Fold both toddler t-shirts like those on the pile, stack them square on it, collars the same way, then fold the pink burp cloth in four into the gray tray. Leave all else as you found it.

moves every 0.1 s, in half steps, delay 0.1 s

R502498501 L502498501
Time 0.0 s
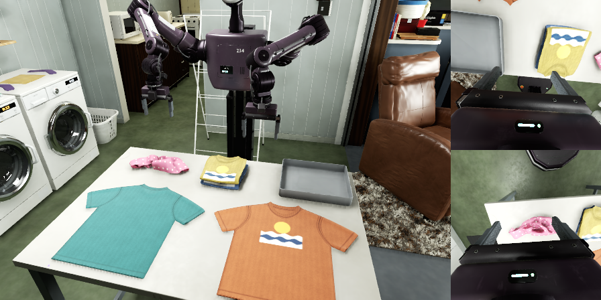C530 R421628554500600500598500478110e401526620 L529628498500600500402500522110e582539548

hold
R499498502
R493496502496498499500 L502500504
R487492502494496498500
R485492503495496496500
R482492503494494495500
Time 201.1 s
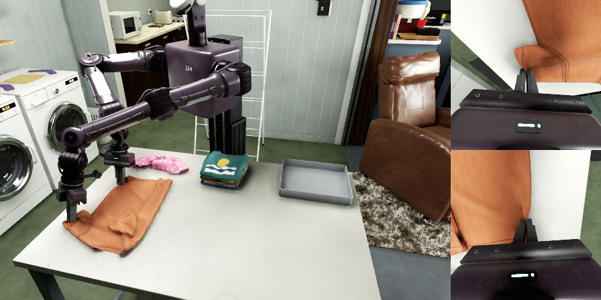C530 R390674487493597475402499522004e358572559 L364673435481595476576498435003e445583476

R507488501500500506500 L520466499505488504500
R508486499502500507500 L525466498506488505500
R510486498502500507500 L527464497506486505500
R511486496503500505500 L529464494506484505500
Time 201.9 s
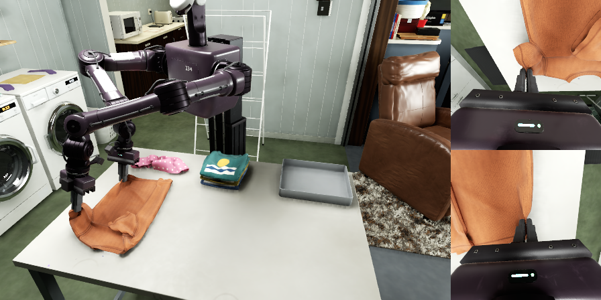C530 R394668486484596478403489522004e363568552 L376657432479596481589511456003e461571457

R517488496503500508500 L546470490508480507500
R517490496503500508500 L549474489509480508500
R518492497503500508500 L552482489510480506500
R518494497503500508500 L552486489509480505500
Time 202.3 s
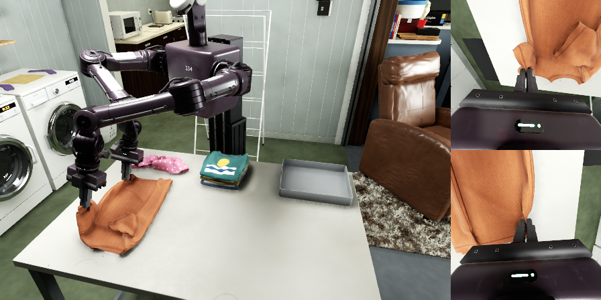C530 R398667485478596481404482522004e367567545 L387652430476596484594518471003e474569448

R518496497503500508500 L552492489509480505500
R518498497502500510500 L552500489510480506500
R518500497501500508500e529492470 L550506488510480506500
R517502499502500507500e532488469 L549512489509480505500
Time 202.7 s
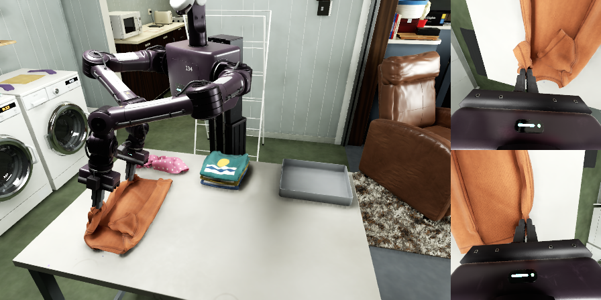C530 R401666484472594482405476521004e373566539 L396652427474596487596524485003e486570443

R517504499503500508500e531492471 L545516491508480507500
R514506499503500508500e529496472 L542520491508480507500
R511508499502500507500e529494475 L538524493509482505500
R511508499502500507500e531492477 L534528495509482505500
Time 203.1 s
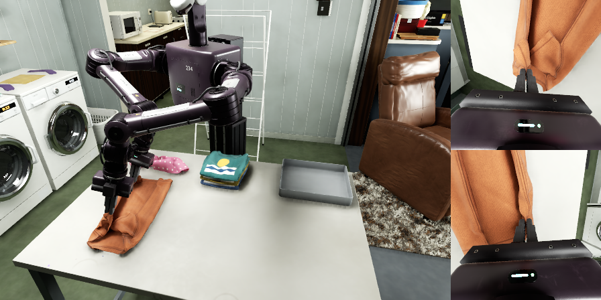C530 R405668483466593485407470521004e379564533 L406658424472595490596529503003e497573440

R510508501503500505500e530494478 L530530496508482507500
R508508499503502505500e528496480 L527528497506484505500
R507508501500502506500 L521528497506486505500
R506508502500500506500 L518528497505488504500
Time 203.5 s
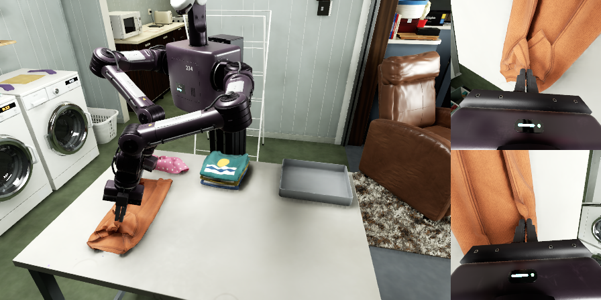C530 R407670482462592486408466521004e386563529 L412665423469595491593532516003e504577439

R503508503502500504500 L514524499505488504500
R503506503502500504500 L511520499506490502500
R503504503502500504500 L508516499503492503500
R503504503 L507514501502492501500
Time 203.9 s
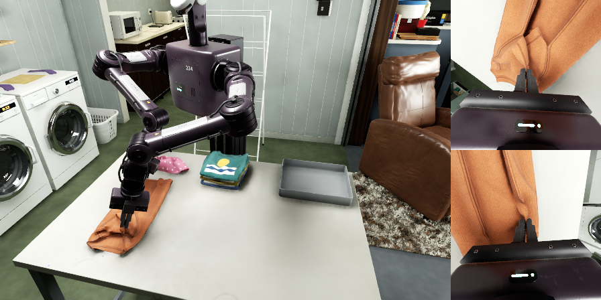C530 R407672482460591488409463520004e389564526 L414669422468594491591533523003e507580439

hold
L500500503
L500498503
hold
hold
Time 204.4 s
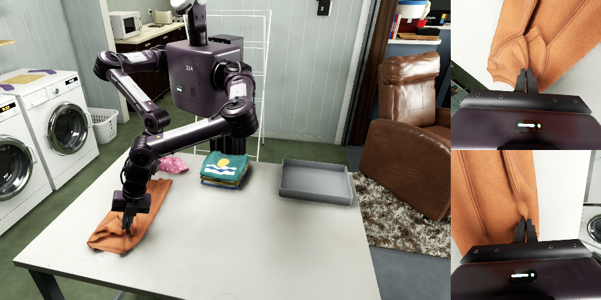C530 R407672482460591488410463521004e389565526 L415670422468594491591534525003e507581439

hold
L497498503
R499500502 L495498503
L495498503
R497500503
hold
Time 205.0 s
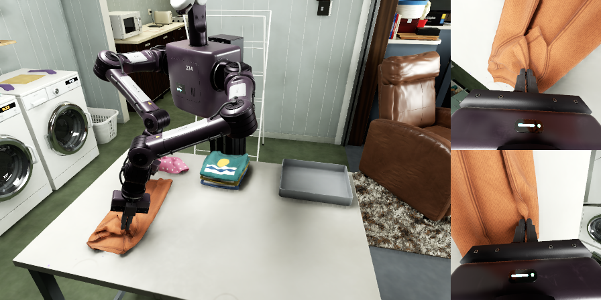C530 R407672482460591488410463521004e389565526 L414670422468594491591534525003e506581439

hold
hold
R502498501 L505498504
R502496501 L510496504
L513494503
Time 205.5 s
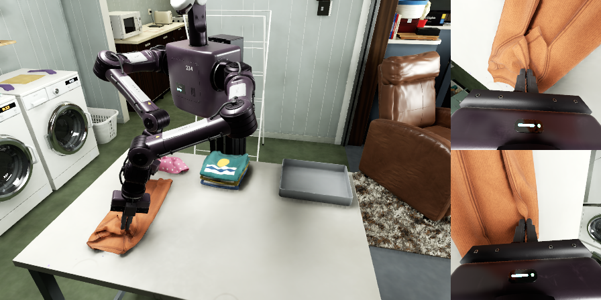C530 R407672482460591488410463521004e389565526 L414670423468594491591534525003e507581439

R503496503500500500510 L513494503500500500511
R506496502498500496500 L513496503498500496500
R510498501498500490520 L513496501498500490521
R510498501496500489500 L513494503498500487500
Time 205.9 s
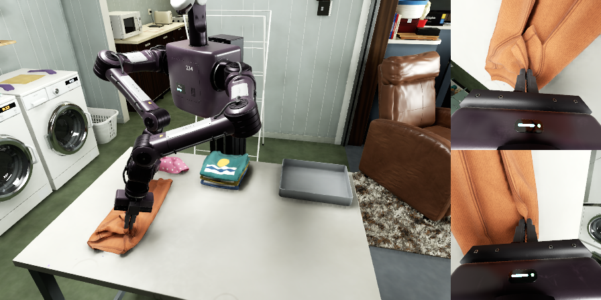C530 R408671482462592487409465521004e387564527 L417669423470595491592532524003e508580439

R511496499496500489525 L513494503498500487525
R514494499498500487500 L513494503496500489500
R514492499498500487500 L516492503496500489500
R518488497496500489500 L520488504498500487500
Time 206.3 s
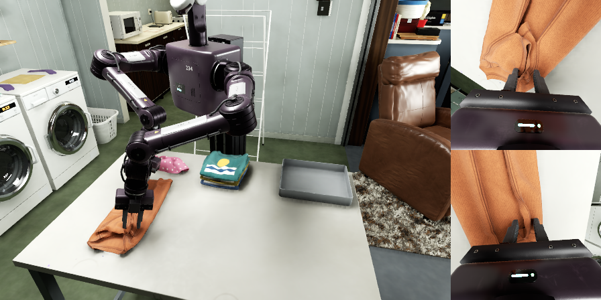C530 R411670481471595485406475521032e384564530 L421668423479597489594523524032e505578439

R521482497496500489500 L521482503498500487500
R523476498498500487500 L521476503498500487500
R518472500498500487500 L517470504498500487500
R510464501496500489500e491496511 L510462504496500489500e476472503
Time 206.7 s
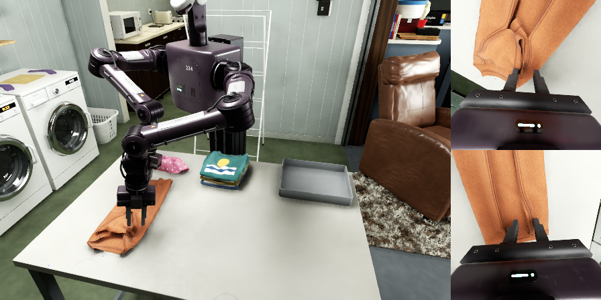C530 R415667480479596484404483522032e380562532 L425664423487598487596515524032e504575439

R502460501496500489500e478480526 L505460504496500489500e472466502
R500472503 L500472503e476480503
L500490503500500497500e487490502
R502500501 L503500503e490498502
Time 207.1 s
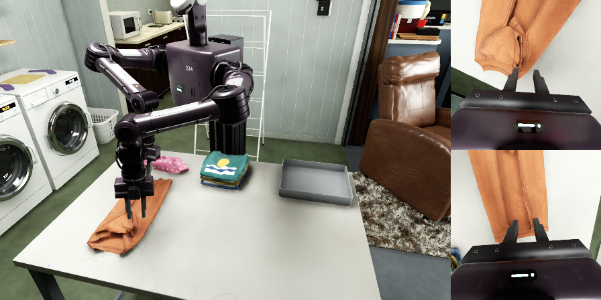C530 R416660480485597482403489522032e378559536 L425658423494599486597510523032e501570440

Le494504500
hold
hold
hold
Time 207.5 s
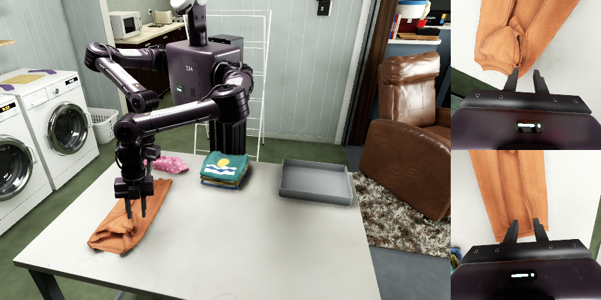C530 R416660480485597482403489522032e378559536 L426658423494599486597510523032e501570440

hold
R499498504501508496500 L501492508502492501500
R496496505502516491500 L501488517503486503500e499488502
R493496508502520491500 L502486525505484504500e502482501
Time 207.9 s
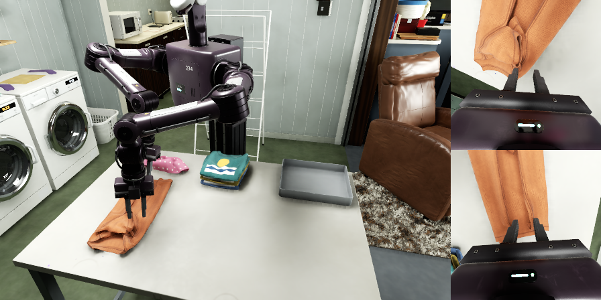C530 R416660480487598484404492528032e376560537 L426657424493599487595510528032e501569440

R492496509504522493500 L504486532506484505500e504482501
R492496509505524491500 L507488535506484505500e507482501
R494498510504526490500 L508492539507482504500e506480502
R494498510504526490500 L507492543509480505500
